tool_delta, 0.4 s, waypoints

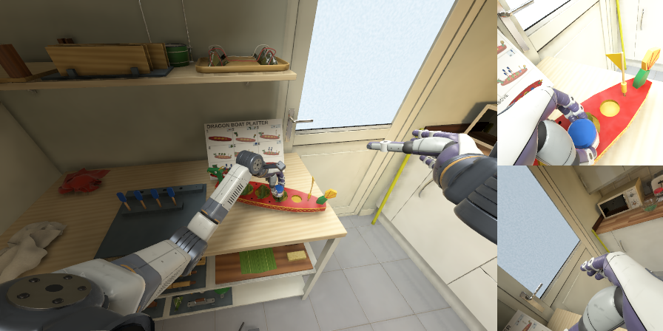R 299 184 316, -29 34 90, 95 -1 31, 96, tips 15 -12 123, 21 106 124, 4 106 125, -13 107 122, -28 104 102. L 125 542 534, 29 94 -18, -50 -1 -87, 38, tips 15 -19 124, 23 -71 125, 6 -73 125, -10 -42 56, -21 -42 51. Base. Head 24 38. Camera 673, 0 62 79, 100 0 0

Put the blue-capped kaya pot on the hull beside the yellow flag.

R500500500500500500500 L556441534492500524485t500488498i500504499m500505499r500500500l501501500 B500500500
